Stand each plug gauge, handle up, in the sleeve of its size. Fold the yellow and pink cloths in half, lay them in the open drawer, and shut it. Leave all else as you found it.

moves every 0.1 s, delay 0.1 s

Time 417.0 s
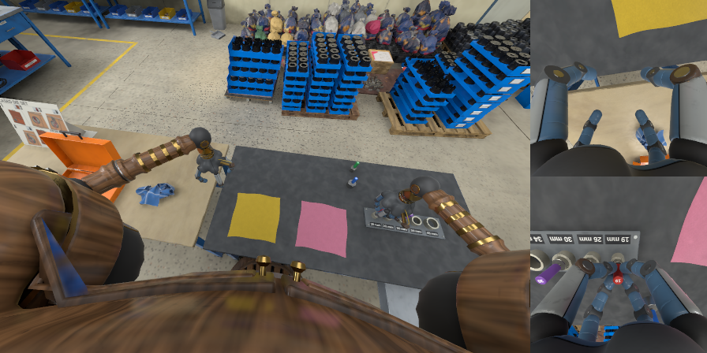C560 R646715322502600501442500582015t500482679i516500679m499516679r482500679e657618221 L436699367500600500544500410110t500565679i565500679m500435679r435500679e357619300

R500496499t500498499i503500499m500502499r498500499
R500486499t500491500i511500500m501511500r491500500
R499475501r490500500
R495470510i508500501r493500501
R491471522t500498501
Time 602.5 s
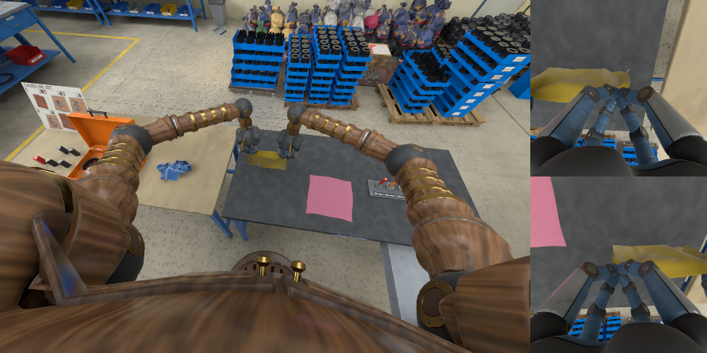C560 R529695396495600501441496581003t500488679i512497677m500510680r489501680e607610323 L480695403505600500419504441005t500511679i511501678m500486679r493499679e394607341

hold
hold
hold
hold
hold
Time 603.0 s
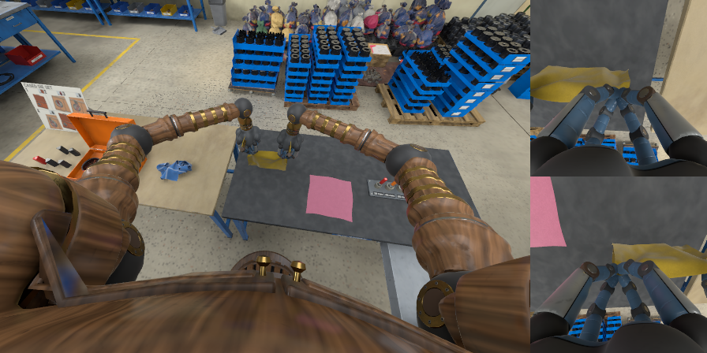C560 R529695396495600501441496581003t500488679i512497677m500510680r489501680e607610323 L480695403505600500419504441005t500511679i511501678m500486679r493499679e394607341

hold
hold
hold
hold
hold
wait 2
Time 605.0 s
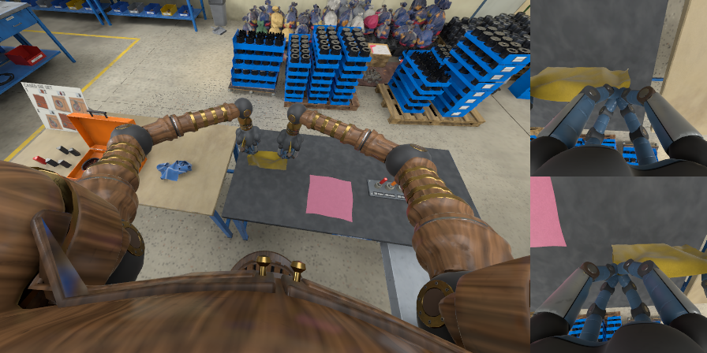C560 R529695396495600501441496581002t500488679i512496677m500509680r489501680e607610323 L480695403505600500419504441005t500511679i511501678m500486680r493499679e394607341

hold
hold
hold
hold
hold
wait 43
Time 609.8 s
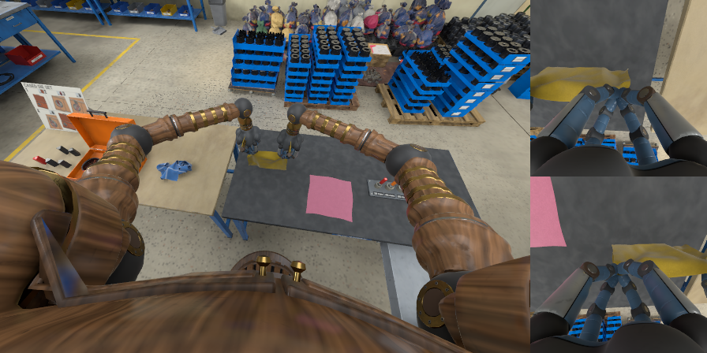C560 R529695396495600501441496581002t500488679i512496677m500509680r489501680e607610323 L480695403505600500419504441005t500511679i511501678m500486680r493498679e394607341

hold
B499499500
B497496500
B495491500
B491485500
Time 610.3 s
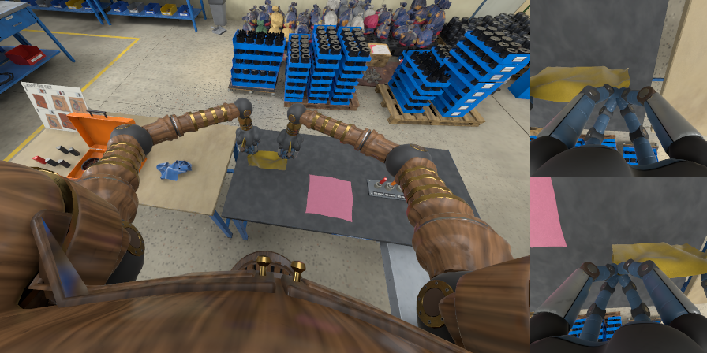C560 R529695396495600501441496581002t500488679i512496677m500509680r489501680e607610322 L480695403505600500419504441005t500511679i511501678m500486680r493498679e394607341

B487480500
B484475500
B482470500
B479465500
B476461501
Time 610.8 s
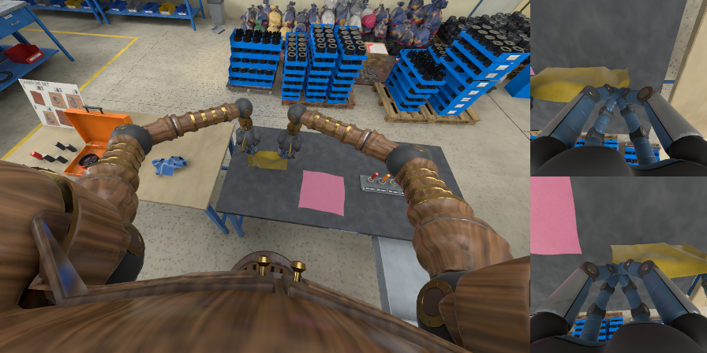C560 R529695396495600501441496581002t500488679i512496677m500509680r489501680e609610321 L480695403505600500419504441005t500511679i511501678m500486680r493498679e396607340

B473457501
B471453500
B469450500
B467448500
B466445500
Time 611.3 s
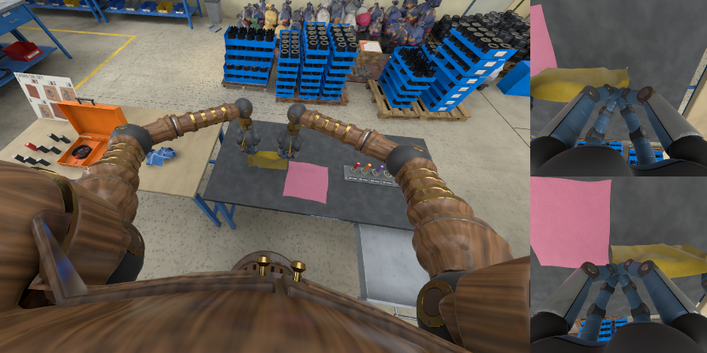C560 R529695396495600501441496581002t500488679i512496677m500509680r489501680e607610322 L480695403505600500419504441005t500511679i511501678m500486680r493498679e394607341

B465443500
B463441501
B462440500
B463439500
B463439500
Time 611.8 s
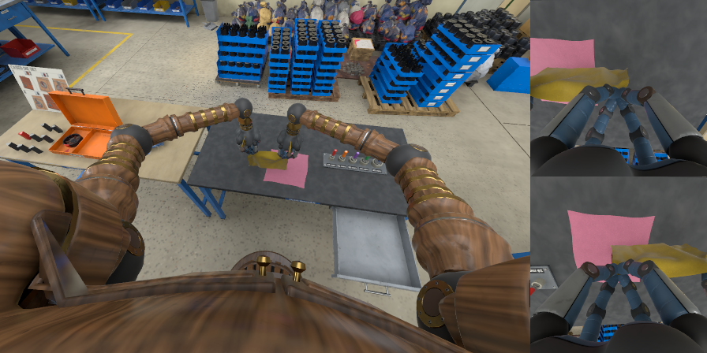C560 R529695396495600501441496581002t500488679i512496677m500509680r489501680e607610322 L480695403505600500419504441005t500511679i511501678m500486680r493498679e394607341

B463440501
B463441500
B464442500
B465444500
B467447501
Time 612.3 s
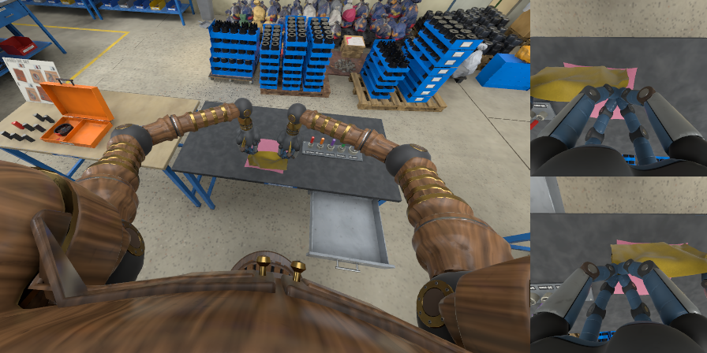C560 R529695396495600501441496581002t500488679i512496677m500509680r489501680e607610323 L480695403505600500419504441005t500511679i511501678m500486680r493498679e393607342

B469449500
B470452500
B472456500
B475460500
B478464500
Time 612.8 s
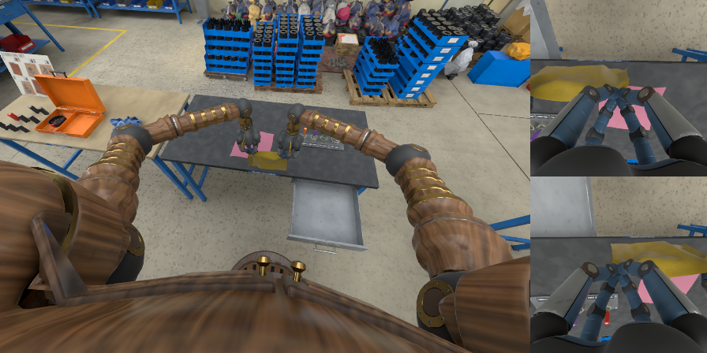C560 R528695396495600501441496581002t500488679i512496677m500509680r489501680e606610323 L480695404505600500419504441005t500511679i511501678m500486680r493498679e393607342

B481468501
B483473501
B486478500
B490484500
B493489500
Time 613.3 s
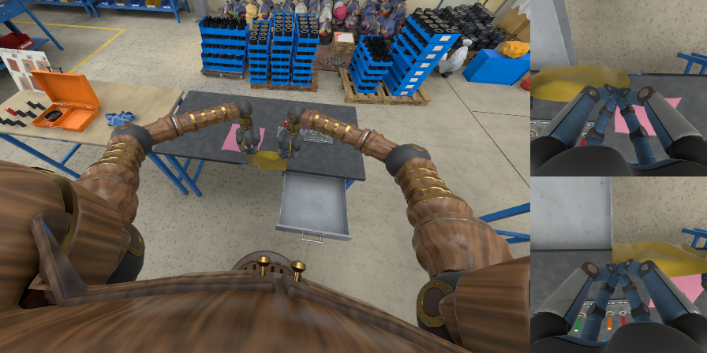C560 R528695396495600501441496581002t500488679i512496677m500509680r489501680e606610323 L480695404505600500419504441005t500511679i511501678m500486680r493498679e393607342

B496494500
hold
hold
hold
hold
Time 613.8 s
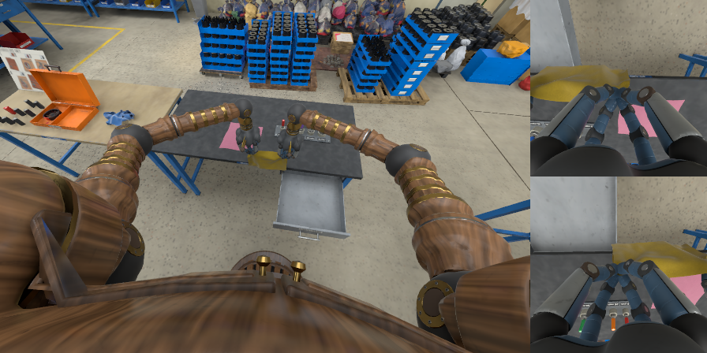C560 R529695396495600501441496581002t500488679i512496677m500509680r489501680e607610323 L480695404505600500419504441005t500511679i511501678m500486680r493498679e394607342

hold
hold
hold
hold
hold
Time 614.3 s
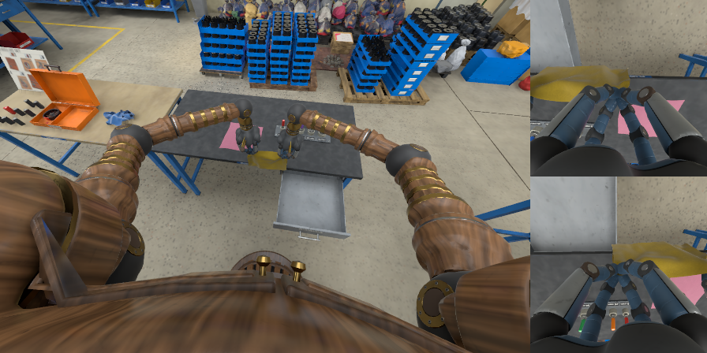C560 R529695396495600501441496581002t500488679i512496677m500509680r489501680e607610323 L480695403505600500419504441005t500511679i511501678m500486680r493498679e393607342

hold
hold
hold
hold
hold
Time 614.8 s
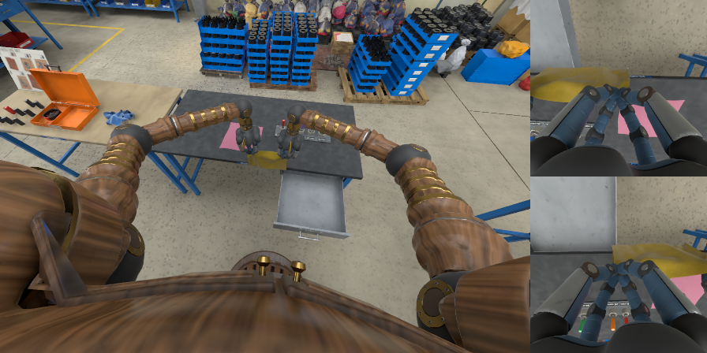C560 R529695396495600501441496581002t500488679i512496677m500509680r489501680e607610323 L480695403505600500419504441005t500511679i511501678m500486680r493498679e393607341

hold
hold
R505501486 L505501486
R510503471 L510503471
R515504459 L514503460
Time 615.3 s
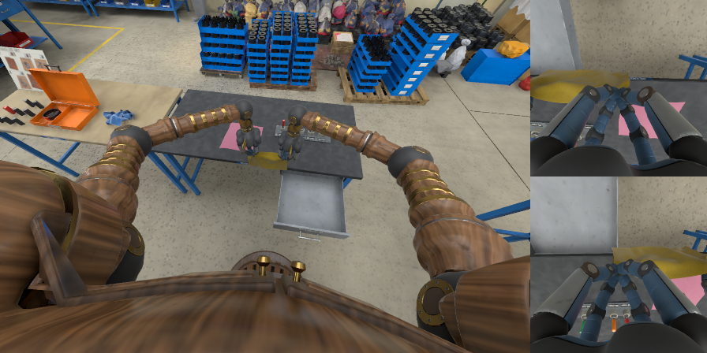C560 R530696392495600501441496581002t500488679i512496677m500509680r489501680e609610321 L481696399505600499419504441005t500511679i511501678m500486680r493498679e393608340

R517504453e529510475 L517503454e497510493
R518505451e529508474 L518505451e499510494
R518506451e527509472 L517506451e501512494
R517507451e526510470 L517507451e503513494
R517507450e525508470 L517506451e504514494
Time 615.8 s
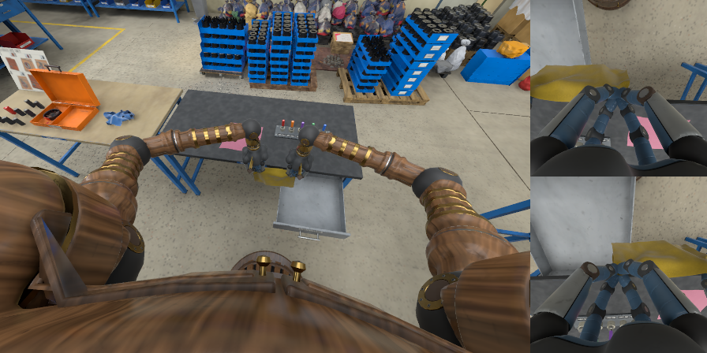C560 R539698367495600502441495581002t500488679i512496677m500509680r489501680e625616306 L490699374505600500419504441005t500511679i511501678m500486680r493498679e390614336

R518506450e524506469 L517506450e506515494
R518506450e523505468 L517506450e508514495
R517506450e522504467 L517506450
R517506450e521503467 L517506450499501500500
R517506451e520501466 L516506451
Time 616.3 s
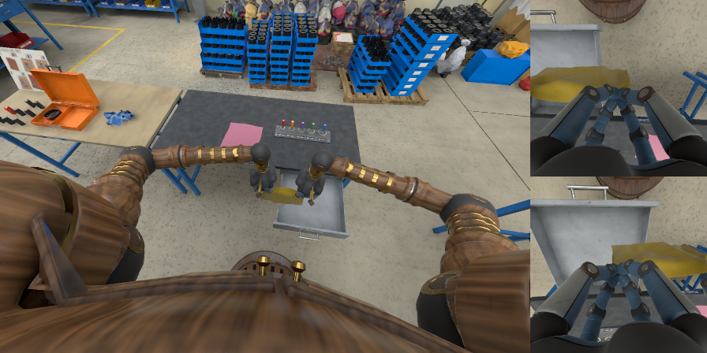C560 R549702337495600502441495581002t500488679i512496677m500509680r489501680e642620283 L500702344505600500419504441005t500511679i511501678m500486680r493498679e393624332

R517507451499501500500e519498466 L516506451
R517506451e519496465 L517506451
R517506450 L517506450
R518507451 L517506451
R518508452 L518508452
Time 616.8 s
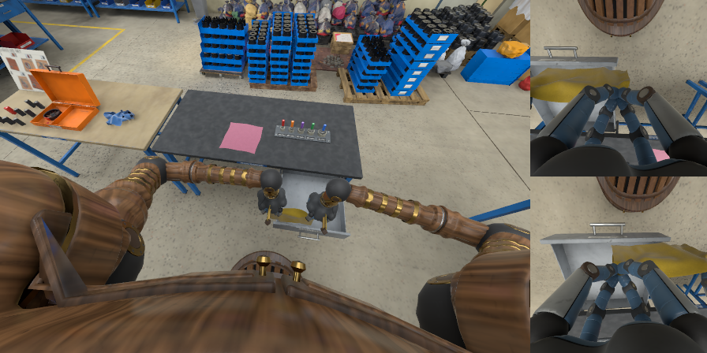C560 R558706312494600502442495581002t500488679i512496677m500509680r489501680e652619265 L509706320505600500419504441005t500511679i511501678m500486680r494498679e400632330

R521512455498500499500 L521513455
R525517458 L524518459
R529522464 L528523465
R531526471 L531527471
R533530480 L533531481
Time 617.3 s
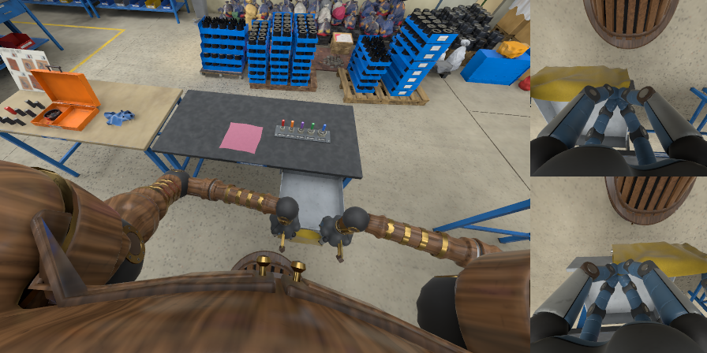C560 R572715290495600501442496581002t500488679i512496677m500509680r489501680e660612243 L522716298504600499419503442005t500511679i511501678m500486680r494498679e416644325

R532532492 L532532493
R525528514500500500500 L523527516e520503499
R516522535 L514522537
R509519546 L509519548
R506519547 L506519550
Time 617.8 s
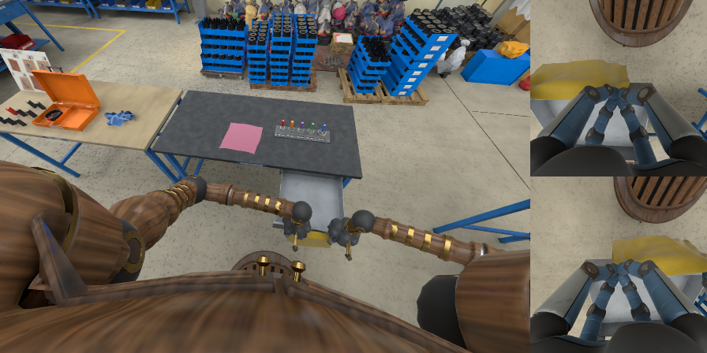C560 R585731297495600501442496581002t500488679i512496677m500509680r488501680e661609240 L536732305504600499419502442005t500511679i511501678m500486680r494498679e430650322

R507522543 L506522547
R506527540 L506527542e510495507
R506531538 L505531540e512496506
R505533538 L505532540e515498504
R506532539 L505531542e518498503
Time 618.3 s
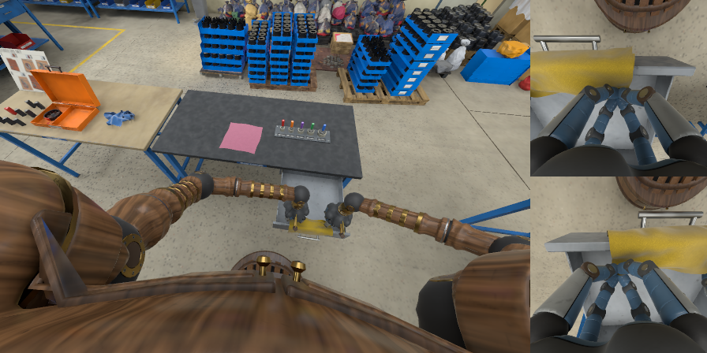C560 R589747321495600500442497581002t500488679i512496677m500509680r488501680e655617257 L540747328504600499419502442005t500511679i511501678m500486680r494498679e436648324

R506528540 L504527543e520496504
R506518544 L505517547e522492508
R507507548 L507507552e524488511
R508502550 L507502553e526486512
R508502550 L507501551
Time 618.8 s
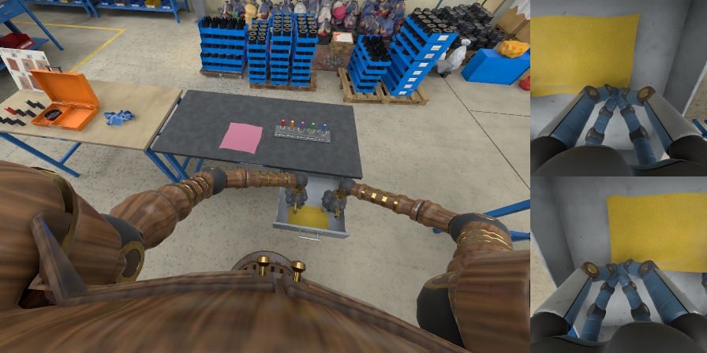C560 R594758345495600500442497581002t500488679i512496677m500509680r488501680e644624274 L544759353504600498419502442005t500511679i511501678m500486680r494498679e448644327

R507502548 L507500551
R506501544e477502531 L506500546
R505500535e480501526 L505499536
R504499525e484502518 L503499525
R501499512e490502509 L501498513
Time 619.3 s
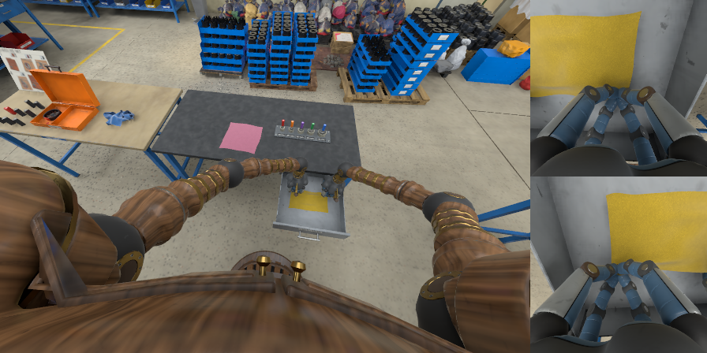C560 R597759369494600500442497581002t500488679i512496677m500509680r488501680e632625290 L548760376505600498419503442005t500511679i511501678m500486680r494498679e465637330

hold
L499498499
hold
hold
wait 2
L498499499
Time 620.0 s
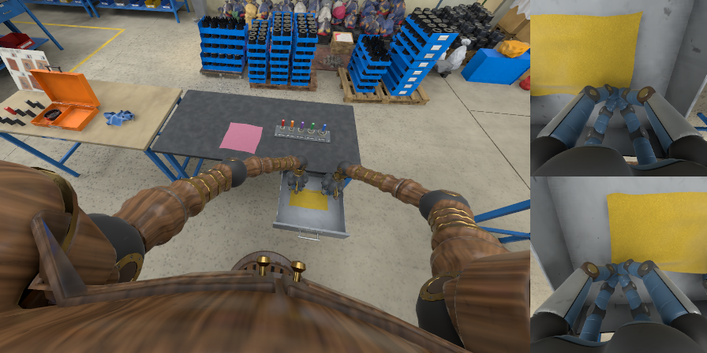C560 R598759371495600501442496581002t500488679i512496677m500509680r488501680e631625292 L548760379505600499419504442005t500511679i511501678m500486680r494498679e468636331

R499499500 L497499500
hold
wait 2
Rt500510493i488504492m500483488r518499488 L499498499t500490493i487499490m500517488r516502488
R499498499t500489499i510504499m500508497r493499496 L498497499t500511500i510499499m500493498r490502499
R499497499t500465501i535504503m500531501r467499500 L498497499t500536502i530499502m500465503r461502501
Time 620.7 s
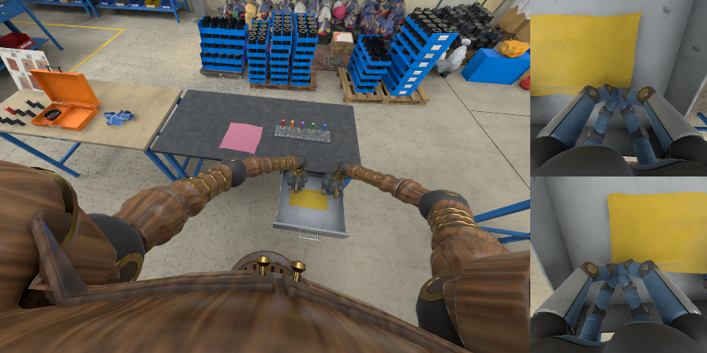C560 R598759371495600501442496581002t500488679i512496677m500509680r488501680e630625292 L548760380505600499419504442005t500511679i511501678m500486679r493498679e468636331

Rt500459501i542503503m500545500r459499500 Lt500542501i542499503m500454503r453501502
R499497499t500469501i536501503 L499497498t500534501m500465501r465500501
Rt500485499m500524500r478500500 Lt500516498i523500500r477500499
R500497499 L498497499r490500499
R499496499 L498496499
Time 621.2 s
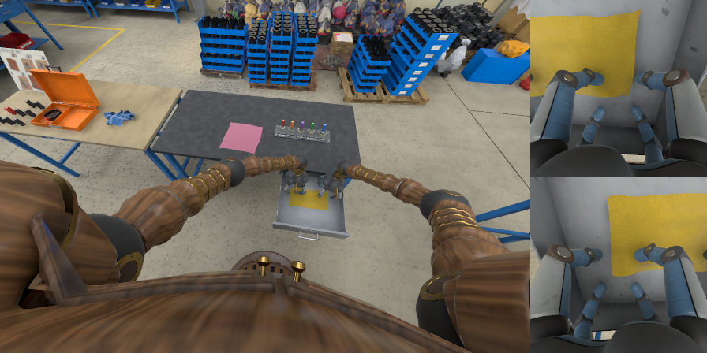C560 R598759371495600501442496581086t500447679i553500679m500552679r449500679e631625292 L548759379505600499419504442089t500554680i551500679m500446680r451500679e467636331

R499489499501500500500t500499500 L499487499501500500500
R498480499502500500500 L500476499503501499500
R498470499504500499500e517484494 L499463499505501499500e474492514
R498462499505500499500e521480493 L499454498505500499500e473488516
R498456498505501499500e522478490 L499449499506500499500e474487515
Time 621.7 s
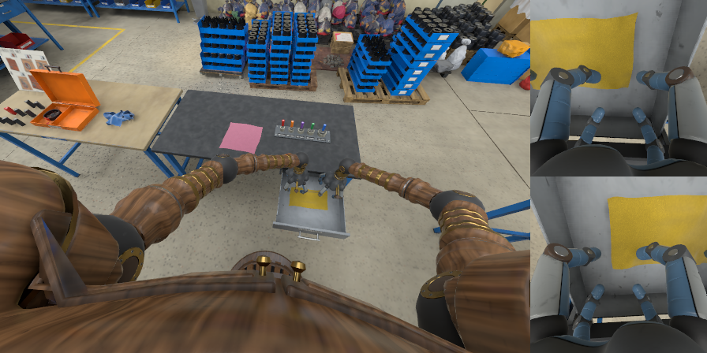C560 R597750371496600505442494581091t500445679i556500679m500555679r444500679e637620289 L548749379506600504419507442091t500556679i556500679m500445679r444500679e458634335

R497454498505501499500e520478490 L496448499506500499500e475487513
R493454500506500499500e517480492 L488449501505500500500e472486512
R487456502506500500500e512482496 L477454503504500500500e469487511
R477461503502500499500 L465464506501500501500e466488508
R469466505499500498500 L456473508497500503500e466488506
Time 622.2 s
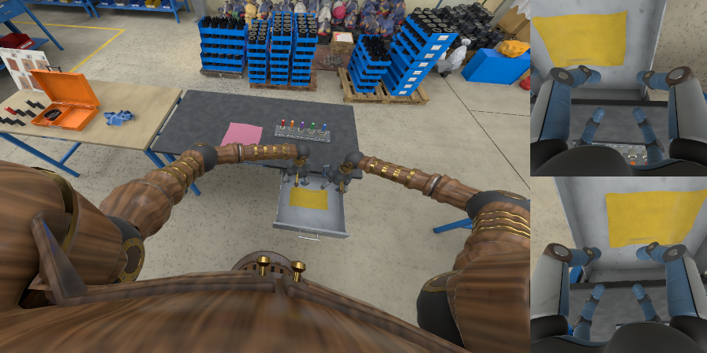C560 R595726372498599516442486580091t500445679i556500679m500555679r444500679e648608284 L543721380508599515419515444091t500556679i556500679m500445679r444500679e439628342

R461473507497500498500 L451481509496500503500e467490503
R458480507496500499500 L449486510496500503500e466491501
R456483508496500498500 L448487510496500504500e467490500
R456485507495500498500 L448487509496499504500e468490498
R455486508496500498500 L448487509496499503500e468489497
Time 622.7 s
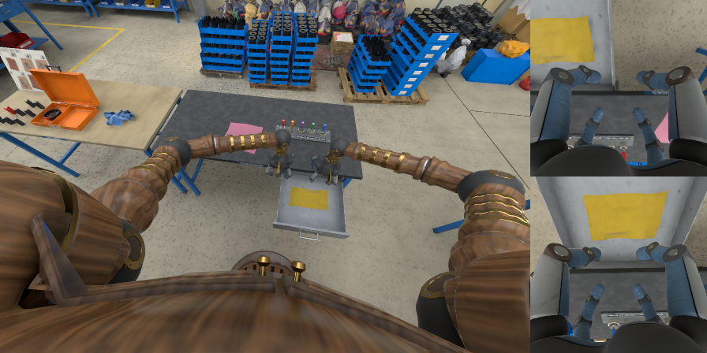C560 R575712376501599511442491581091t500445679i556500679m500555679r444500679e642603297 L517711385503599510418508443091t500556679i556500679m500445679r444500679e418622343

R455486508496500499500 L448487509497500503500e468488497
R455486508496500499500 L448487509497500503500e470488496
R456485508496500498500 L449487509496499503500e472488495
R459487507496499498500 L451488508496499503500e475488495
R464489506497500499500 L455489508497500503500e478489496
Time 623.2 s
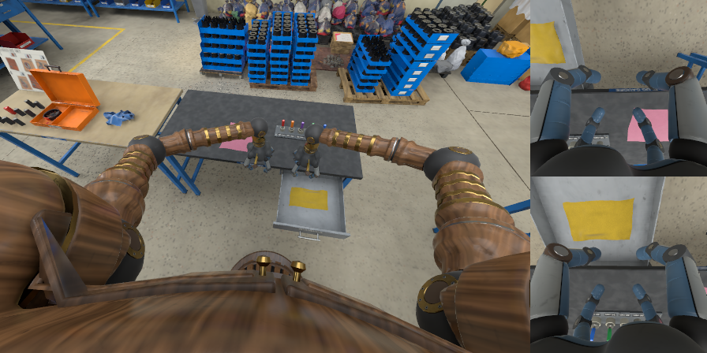C560 R550704380504600503442500582091t500445679i556500679m500555679r444500679e625602315 L489704390498600505419501442091t500556679i556500679m500445679r444500679e398616339

R472490504498500499500 L465490506498500503500e485492497
R481493502 L477493503e491493499
R491496501 L488496501499500502500e498495501
hold
R501499499 L502499499
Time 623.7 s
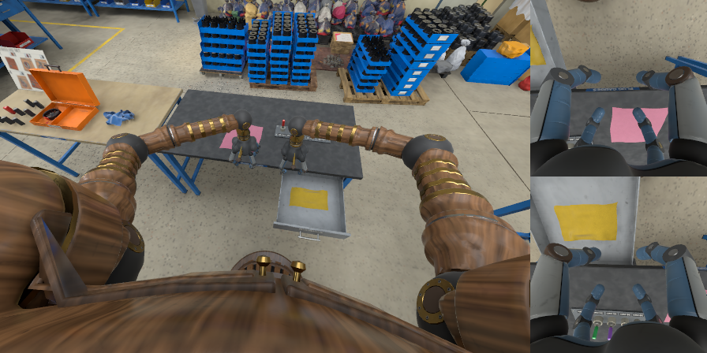C560 R537700383506600499442504581091t500445679i556500679m500555679r444500679e614600323 L472700393494600501419496442091t500556679i556500679m500445679r444500679e389612336

hold
R500499499500500500500
hold
L501499498
L502499498
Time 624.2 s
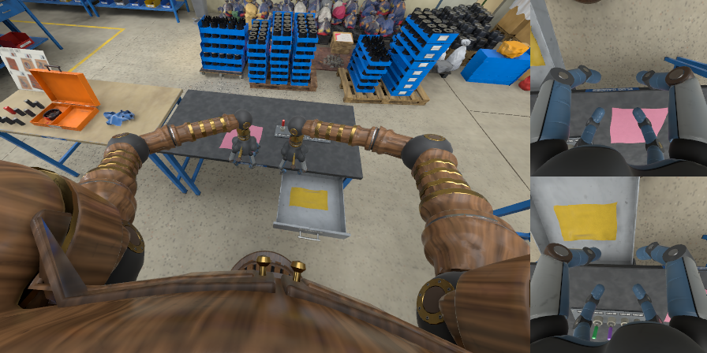C560 R537700383506600499442504581091t500445679i556500679m500555679r444500679e614600323 L472700393494600501419495442091t500556679i556500679m500445679r444500679e390612337

hold
hold
hold
B501501500
B505504500
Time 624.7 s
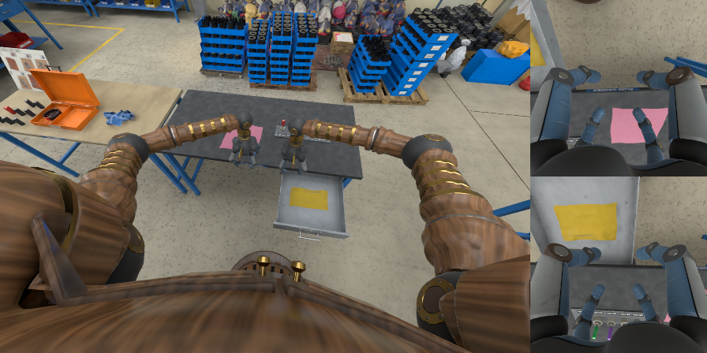C560 R537700383506600499442504581091t500445679i556500679m500555679r444500679e614600323 L472700393494600501419495442091t500556679i556500679m500445679r444500679e390612337

B510508500
B516513499
B521517499
B525521500
R499500499 B529525500
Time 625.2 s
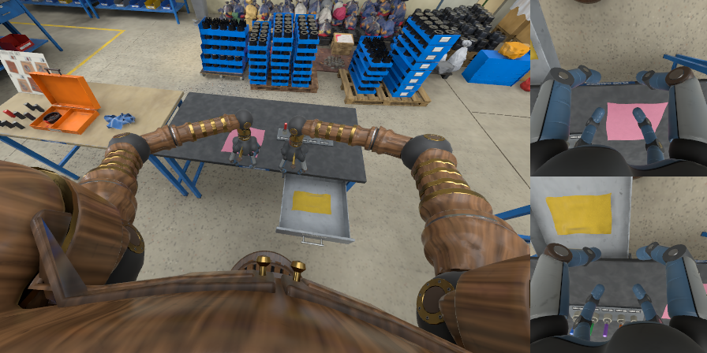C560 R537700383506600499442504581091t500445679i556500679m500555679r444500679e614600323 L472700394494600501419495442091t500556679i556500679m500445679r444500679e391612336

B533528499
B537530499
B539532499
B540533499
B541534499
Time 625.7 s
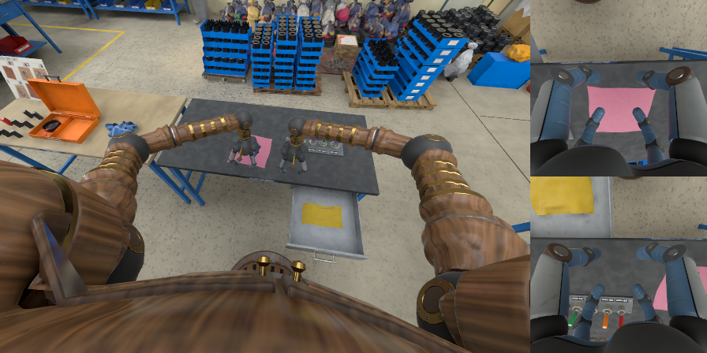C560 R537701383506600499442504581091t500445679i556500679m500555679r444500679e615600321 L472700393494600501419495442091t500556679i556500679m500445679r444500679e391612335

B542535500
B542535500
B541534499
B539532499
B536530499
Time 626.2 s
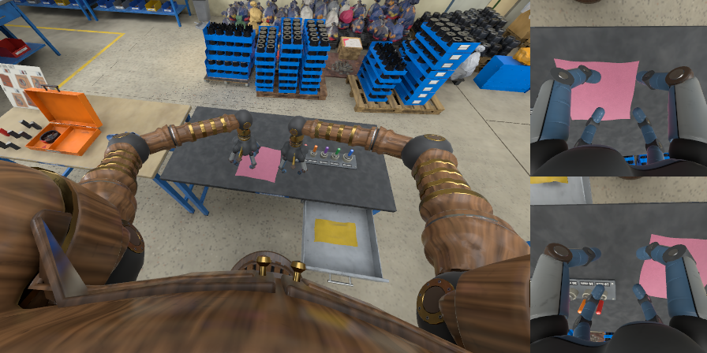C560 R537700383506600499442504581091t500445679i556500679m500555679r444500679e615600321 L472700393494600501419495442091t500556679i556500679m500445679r444500679e391612334

B533528499
B529525499
B525521500
B521517500
B516513500
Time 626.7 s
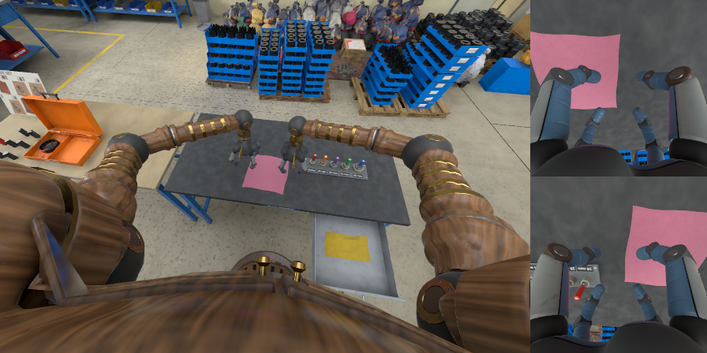C560 R537700382506600499442504581091t500445679i556500679m500555679r444500679e615600321 L473700393494600501419495442091t500556679i556500679m500445679r444500679e391612335

B511509500
B506504500
hold
hold
hold
